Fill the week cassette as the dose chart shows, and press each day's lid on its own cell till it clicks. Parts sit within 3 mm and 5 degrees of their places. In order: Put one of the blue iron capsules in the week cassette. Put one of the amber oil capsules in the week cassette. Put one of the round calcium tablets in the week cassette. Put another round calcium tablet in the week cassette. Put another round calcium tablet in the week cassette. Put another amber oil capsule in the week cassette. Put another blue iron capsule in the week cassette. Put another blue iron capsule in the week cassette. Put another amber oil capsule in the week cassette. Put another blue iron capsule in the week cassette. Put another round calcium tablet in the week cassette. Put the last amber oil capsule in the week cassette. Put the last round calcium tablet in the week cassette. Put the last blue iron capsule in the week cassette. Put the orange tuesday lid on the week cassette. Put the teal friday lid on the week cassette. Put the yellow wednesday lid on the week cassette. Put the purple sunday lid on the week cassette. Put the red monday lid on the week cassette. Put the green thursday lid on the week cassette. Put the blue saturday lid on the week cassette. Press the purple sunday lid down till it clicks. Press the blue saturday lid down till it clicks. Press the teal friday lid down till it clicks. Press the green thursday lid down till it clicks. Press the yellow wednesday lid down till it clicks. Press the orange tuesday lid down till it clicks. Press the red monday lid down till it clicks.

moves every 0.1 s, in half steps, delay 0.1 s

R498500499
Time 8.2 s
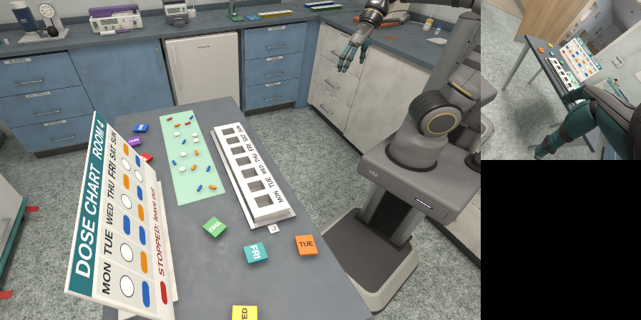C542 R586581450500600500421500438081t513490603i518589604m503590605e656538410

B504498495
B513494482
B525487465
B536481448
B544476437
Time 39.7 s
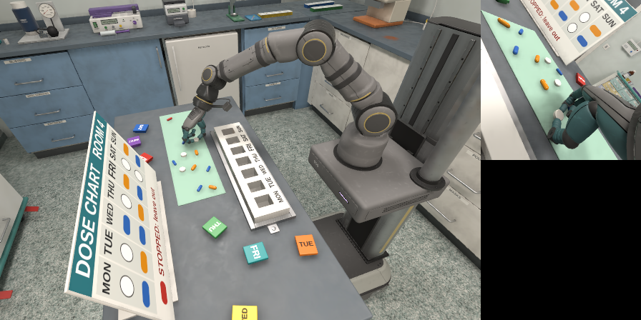C542 R460632423500600500421500439007t514525590i515551591m505536561e547554419

R545426412500480500500t501506498m500500497
R557444388500476500500
R561456374500474500500m500500497
R565468370500472500500
R566476371498472499500
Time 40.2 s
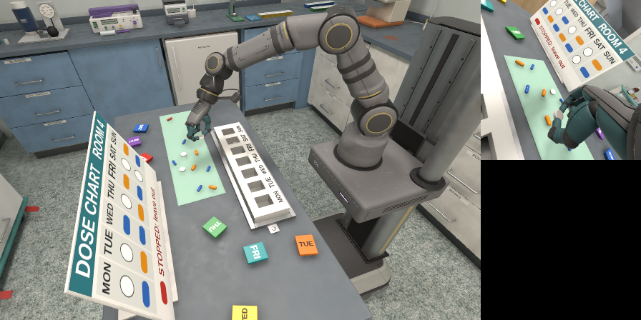C542 R469618406499600500429500429006t515525590i516551591m506536557e557544413

R569482370498470499500m500500498
R572486372500470497500
R577494376501470498500
R584504383500472500500
R596522399500474500500m500501499
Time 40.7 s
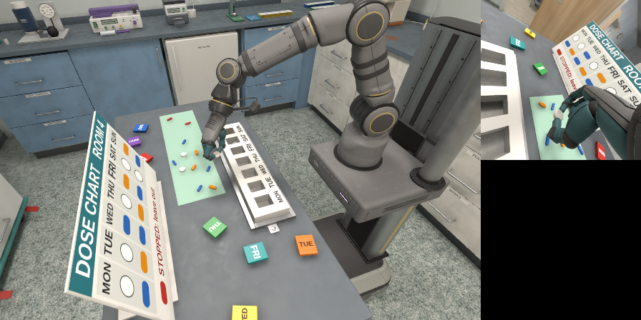C542 R483614380500600500445500416006t515525590i516551591m506536554e567539408

R601538415498474499500
R596552440498478499500
R581556464498482499500
R555548485
R528534495
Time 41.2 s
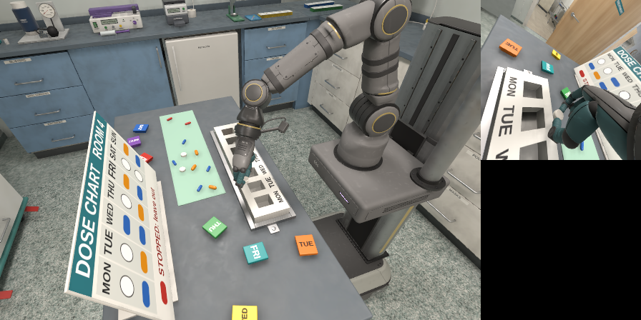C542 R502621364499600500460500408006t515525590i516551591m506537553e576536406

hold
hold
R499502502
hold
hold
hold
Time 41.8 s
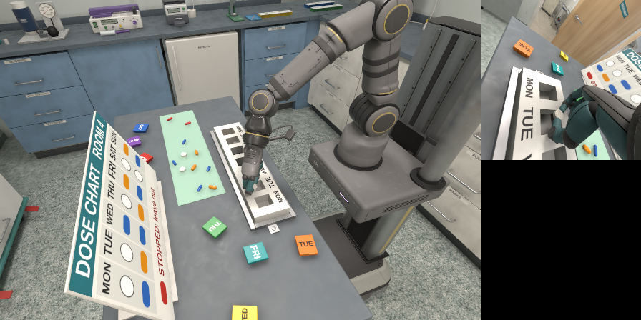C542 R505626363500600500462500408006t515525590i516551591m506537553e576536406

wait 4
R500498503t500502499i500497498
R503496502t500501500i500499500
Rt500499500i500501500
R502498501t500498500i500501500
Rt500497500i500502500
Rt500497500i500503500
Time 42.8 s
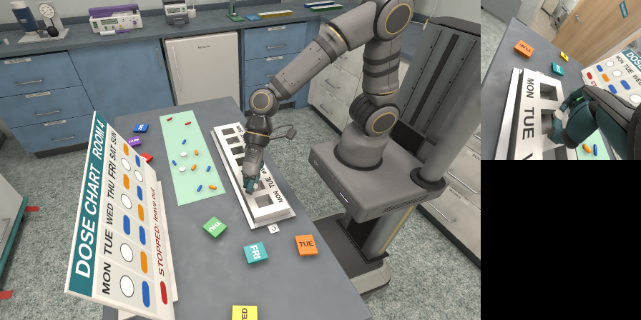C542 R506626363500600500462500408008t515524590i515553592m506537553e576536406

Rt499493500i499508499m500499503
Rt499496500i499507500m500500505
R499494502m500500506
R496484502m500500505
R480466503500498500500m500500505
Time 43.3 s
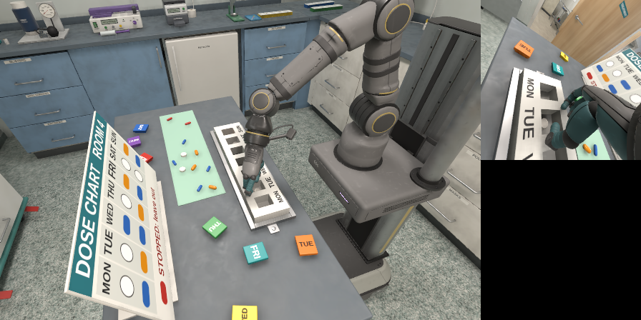C542 R506626363500600500462500408018t514518590i514560592m506537557e576536406

R458450507
R426448514
R405460521501496498500
R391486526
R389512529500496500500
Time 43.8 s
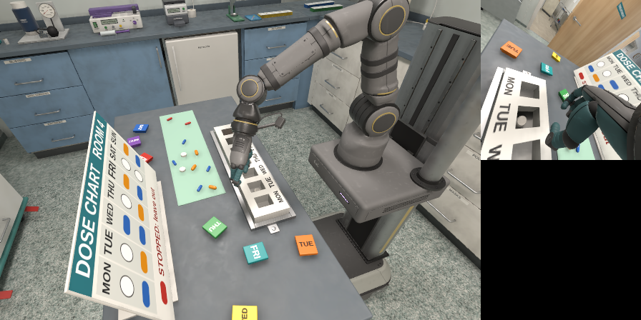C542 R497617365500600500463500407018t514518590i514561592m506537562e573537406

R402530529
R420538524499498502500
R450534516
R474526509
hold
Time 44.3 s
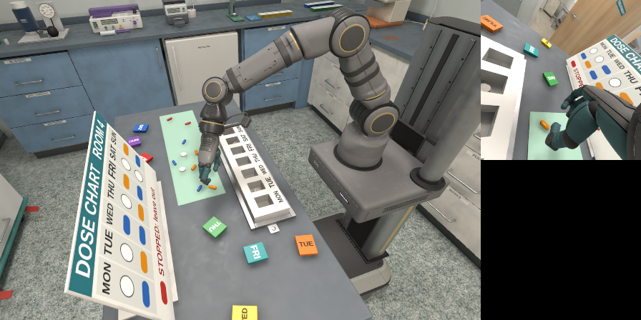C542 R478622370501600500465500406018t514518590i514561592m506537562e556545406

hold
hold
hold
hold
R500522500500498500500t501505500i500495500
R501544498e486510492
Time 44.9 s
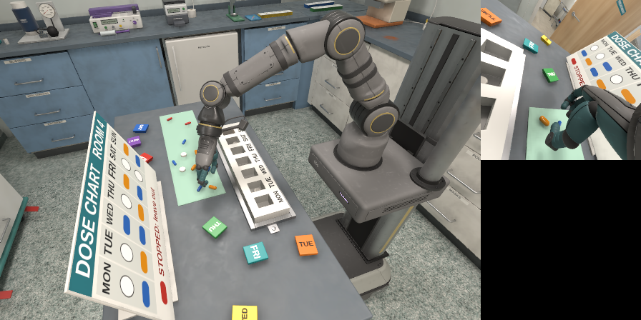C542 R477624370500600500465500406018t514518590i514561592m506537562e555546406

R503556500500496500500i500495500
R503550500i500495500
R502538501t500501500i501495500
R500524500t500502500i501495500
R500514500t500503500i501495500
